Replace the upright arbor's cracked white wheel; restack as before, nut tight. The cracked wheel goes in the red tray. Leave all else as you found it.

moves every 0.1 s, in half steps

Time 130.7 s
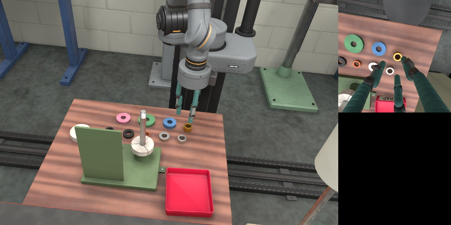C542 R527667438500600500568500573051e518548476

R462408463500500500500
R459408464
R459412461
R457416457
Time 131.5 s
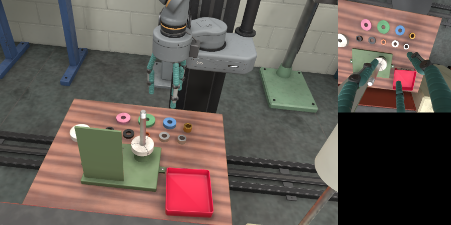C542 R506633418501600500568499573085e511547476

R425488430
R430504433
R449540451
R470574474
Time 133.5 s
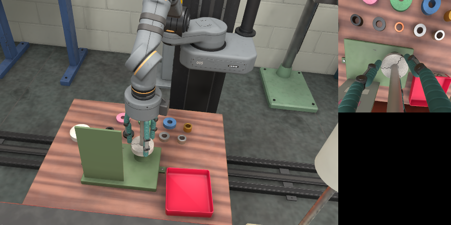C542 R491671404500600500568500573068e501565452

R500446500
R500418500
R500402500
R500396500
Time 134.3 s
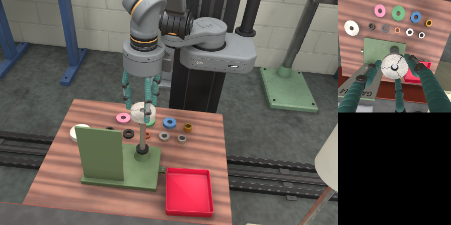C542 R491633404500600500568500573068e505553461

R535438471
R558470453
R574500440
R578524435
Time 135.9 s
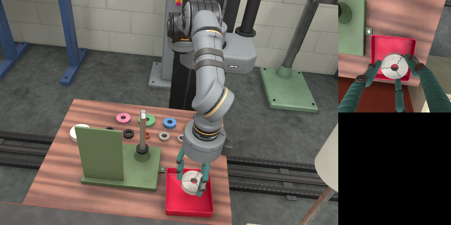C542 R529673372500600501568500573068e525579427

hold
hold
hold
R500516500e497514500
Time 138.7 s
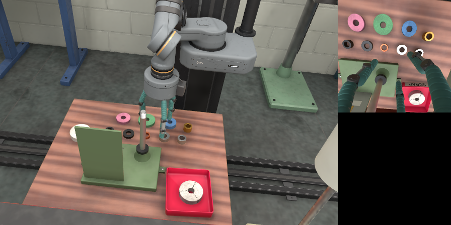C542 R500667423500600499572501570087e506557468

R412510555501504498500
R406510539503504500500
R401512523502504501500
R396514512502504501500
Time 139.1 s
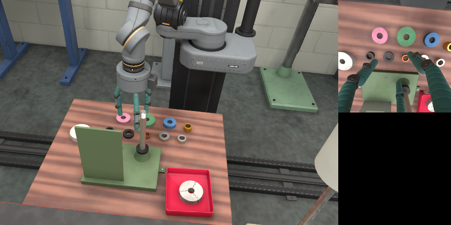C542 R479670431501600499574500567087e496557474

R396516505502504501500e445532495
R395518499
R397522496499502502500
R399526490
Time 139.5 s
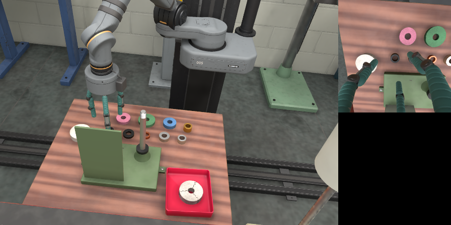C542 R456674431501600500575499566087e483565472

R402528487
R404528483
R420524485
R442520488
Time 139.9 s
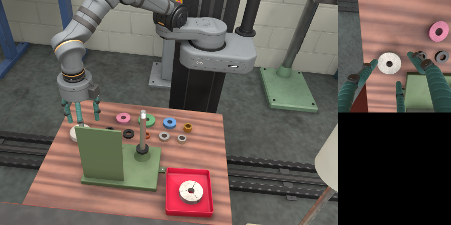C542 R437680428501600500575499566087e471575467

R469510492
hold
hold
hold
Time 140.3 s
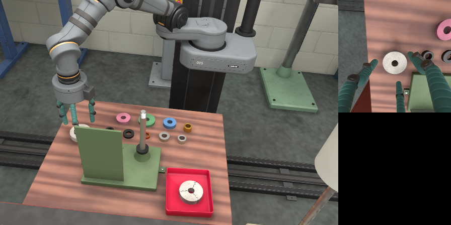C542 R435681428500600500575500566087e469577466

hold
hold
R502512501
R502522501
R500526503
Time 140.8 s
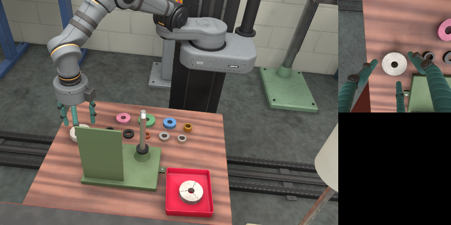C542 R435683428500600500575500566087e469578466

R500524503500500500475
R500516503
R500508500
hold
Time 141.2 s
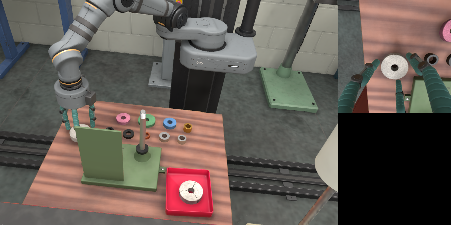C542 R435686428500600500575500566079e468580465

hold
hold
hold
hold
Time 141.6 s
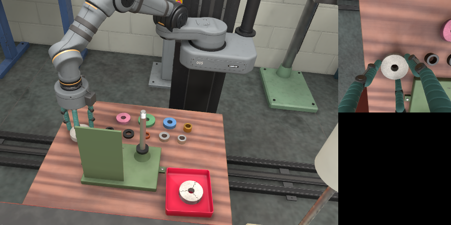C542 R435687428500600500575500566070e468580465

R500474500500500500490
R503446500
R513420495
R527408490500498500500
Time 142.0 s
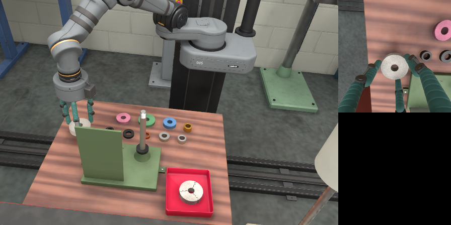C542 R436677428500600500575500566069e470574467

R540404482500496500500e538456512
R547408479500496500500
R549412479501496498500
R553412477501496498500
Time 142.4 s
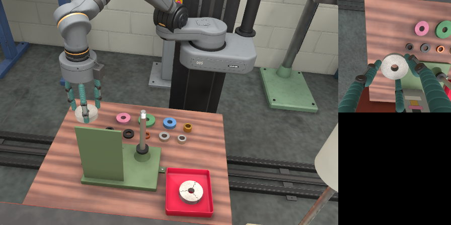C542 R446657424500600499573500568069e479564469

R553412477
R553412477500496500500
R557418474500494500500
R564424472501494498500
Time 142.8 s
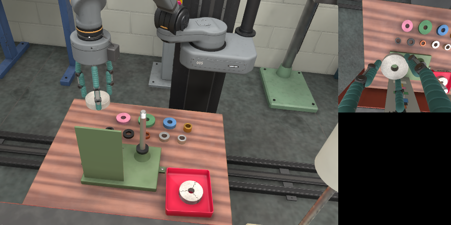C542 R457638418500600499571501570069e488557469

R573436466
R581450465500498500500
R589466460500496500500
R592478460
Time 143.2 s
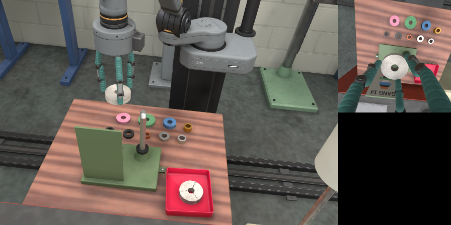C542 R475626411500600499569501572069e498554466

R585496462
R575512467501498498500
R545528481
R519540491e500510497
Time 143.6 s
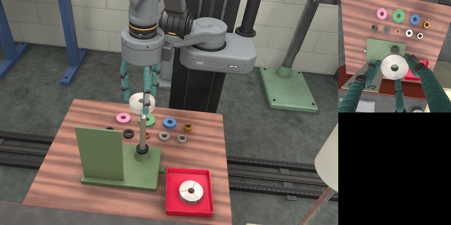C542 R490629404500600500568500573069e505554461

R503536500e493510503
R499526502e495506504
R500512500
R500504500
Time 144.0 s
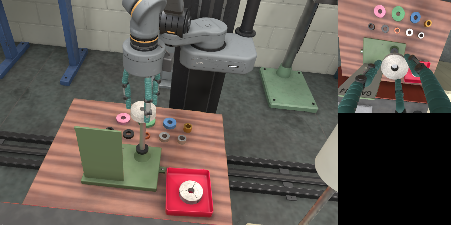C542 R491635404501600500568500573069e504555461

hold
hold
R500520500
R500544500
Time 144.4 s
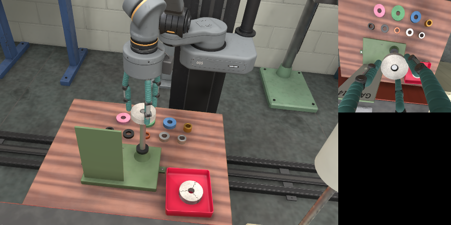C542 R491638404500600500568500573069e503556461

R500568500
R500602500
R498608499
R500588500
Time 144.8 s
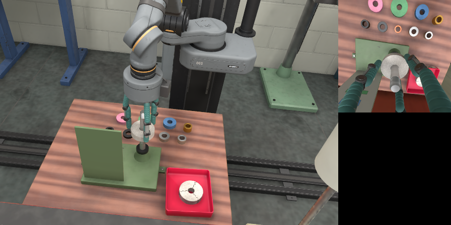C542 R490655404501600500568499573069e502560458

R500578500499500502500
R501572498
R500550500
R500528500500500500514e496518492
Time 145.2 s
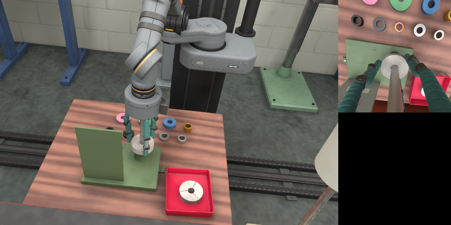C542 R491671404500600500569500573069e501566453

R500512500e497512498
R500504500
hold
hold
hold
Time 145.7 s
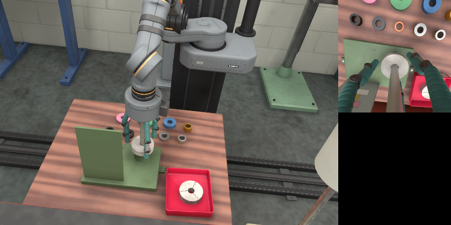C542 R491672403500600500568500573083e500567453

R500474500
R500446500500500500464
R500420500
R500406500
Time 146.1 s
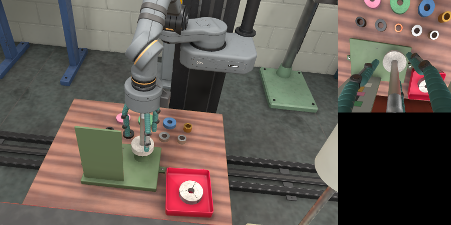C542 R491661404500600499568500573079e501562456

R498398499
R500398500
R502400501
R507404507
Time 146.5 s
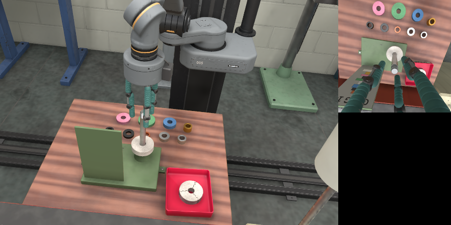C542 R491642404500600499568500573050e503555461

R526430526
R548460546
R565488561
R572510568
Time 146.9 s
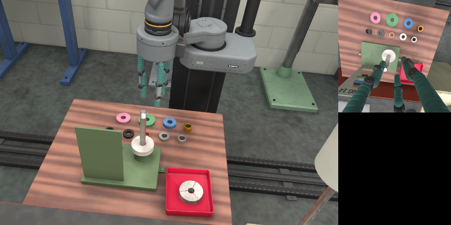C542 R500629412500600499568501573047e508549471

R570530567
R565544563
R557562555
R548574546e507506515
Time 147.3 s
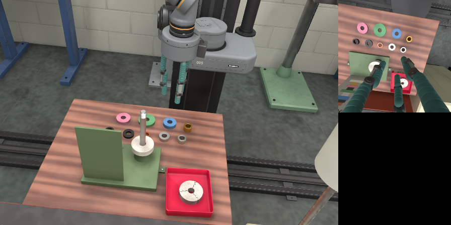C542 R514638426499600499568501573047e512546482

R541584539
R536590535
R534592531
R534592529
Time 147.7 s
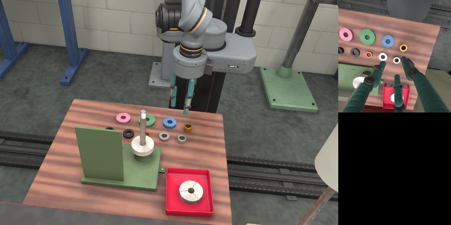C542 R523658434500600500568500573047e515548480

R531592529
R531586529
R527572524
R519554518
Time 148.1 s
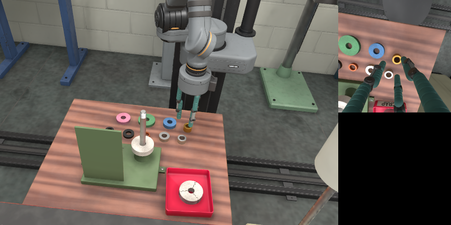C542 R529677440500600500569500573047e521554472

R509526509
R503508502
hold
hold
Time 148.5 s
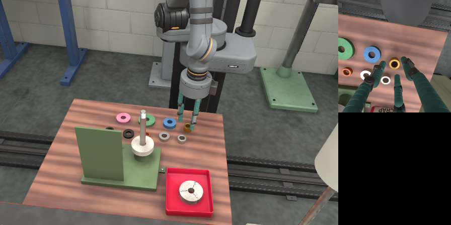C542 R531680441500600500569500573047e522555470

R498514499e501512496
R498528499e503518490
R500532500
R501528498500500500475
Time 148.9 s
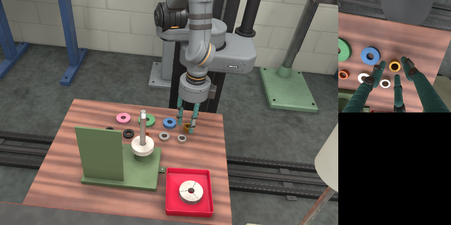C542 R530685441500600500569500573047e523559467

R500518500
R500508500
hold
hold
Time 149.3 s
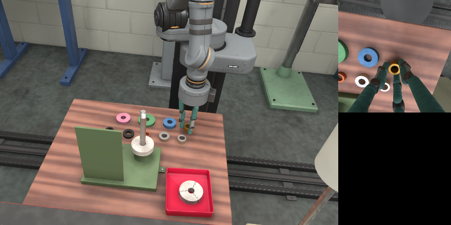C542 R530688441500600500569500573029e523560465

hold
R500472500
R497442498500500500492
R488418489
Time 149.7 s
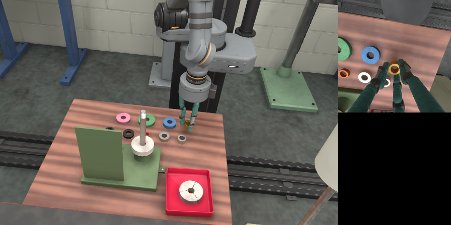C542 R530682440500600500569500573028e522557469

R478406479
R468404470
R461406465
R459406461
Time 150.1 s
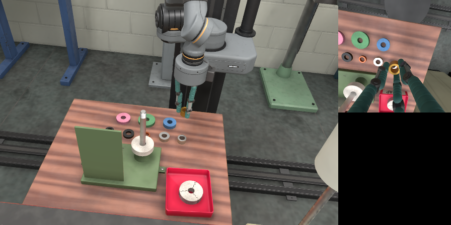C542 R524661435501600500569500573028e515549479

R457406460
R457408460
R454410458
R449418451
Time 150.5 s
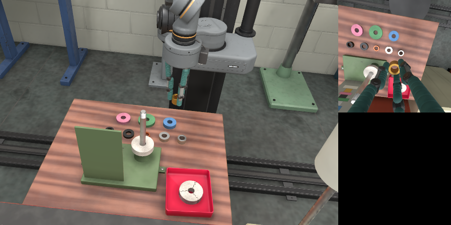C542 R516643427501600500568500573028e512546482

R442428444
R435444437
R429460430
R428482429499500502504
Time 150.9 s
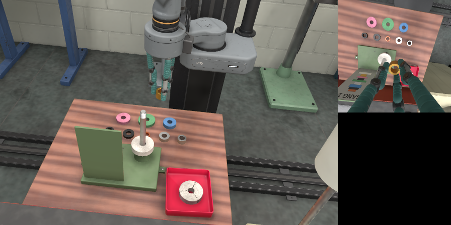C542 R501628413501600500569499573028e509549471

R433502435
R456526459
R479542481
R493540495
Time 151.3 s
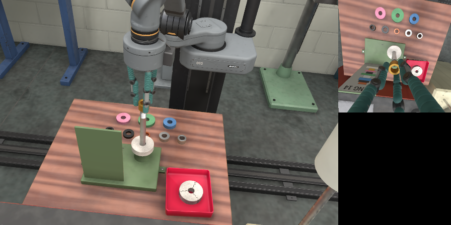C542 R491631404500600501569499573028e505554461

R498530499
R500516500
hold
R500500500
hold
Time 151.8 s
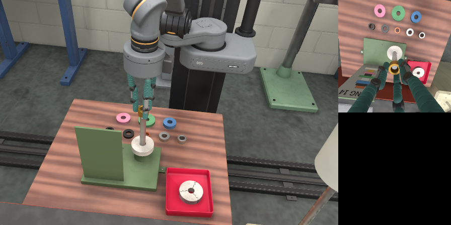C542 R491636404500600500568500573028e504555461

R500504500
R500526500e491512499
R500552500
R500578500
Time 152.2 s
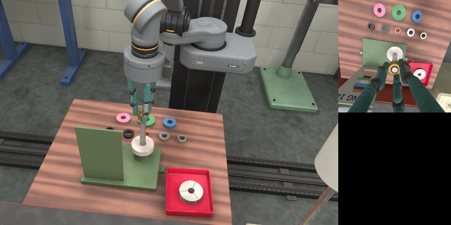C542 R491642404500600500568500573028e503557460

R498600499
R500598500
R500586500
R500564500
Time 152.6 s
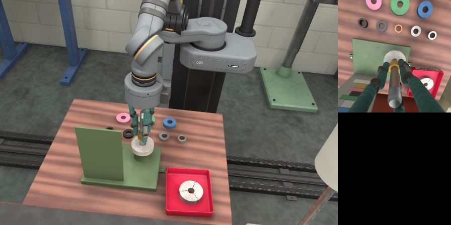C542 R491661404500600500568500573028e501563456

R500538500500500500515
R500516500
hold
hold
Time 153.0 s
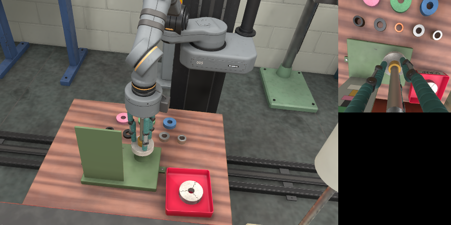C542 R491668404500600500568500573041e501565454

hold
hold
R500474500
R500446500500500500525
